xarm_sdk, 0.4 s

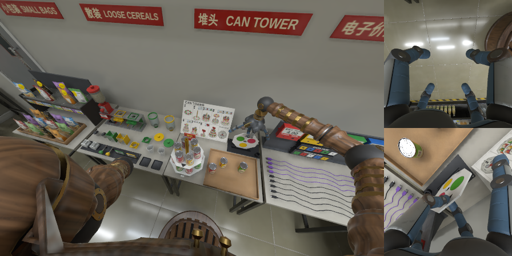R 745 -249 198, 0 0 -100, 100 -4 0, 0, tips 0 -7 177, 130 0 170, 0 11 178, -128 0 170. L 80 782 27, 0 0 -100, 64 -77 0, 120, tips 0 70 179, 69 0 179, 0 -69 179, -69 0 179. Base. Camera 112 19 934, 63 15 -76, 23 -97 0
right.set_servo_cartesian([745.1, -248.6, 198.0, -179.8, 0.2, 88.0])
right.set_gripper_position(0)
right.move_thumb(0.0, -6.7, 177.4)
right.move_index(129.7, 0.1, 170.4)
right.move_middle(0.5, 10.5, 177.9)
right.move_ring(-128.1, -0.1, 170.3)
left.set_servo_cartesian([79.6, 781.8, 26.8, 179.9, 0.2, 40.0])
left.set_gripper_position(522)
left.move_thumb(0.0, 70.2, 179.1)
left.move_index(69.4, 0.0, 179.0)
left.move_middle(0.0, -69.4, 179.1)
left.move_ring(-69.4, 0.0, 179.0)
base.move(0.0, 0.0, 0.0)

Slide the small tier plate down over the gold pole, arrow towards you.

right.set_servo_cartesian([745.5, -248.7, 221.1, -179.7, 0.2, 88.0])
right.move_thumb(0.0, 23.4, 152.9)
right.move_index(128.9, 0.1, 170.5)
right.move_middle(0.4, -32.6, 138.7)
right.move_ring(-116.7, -0.1, 175.9)
left.set_servo_cartesian([79.4, 781.9, 26.7, 179.9, 0.2, 40.0])
left.set_gripper_position(525)
left.move_thumb(0.0, 70.0, 179.1)
left.move_index(69.8, 0.0, 179.1)
left.move_middle(0.0, -69.8, 179.1)
left.move_ring(-69.8, 0.0, 179.1)
base.move(-0.1, 0.0, 0.0)
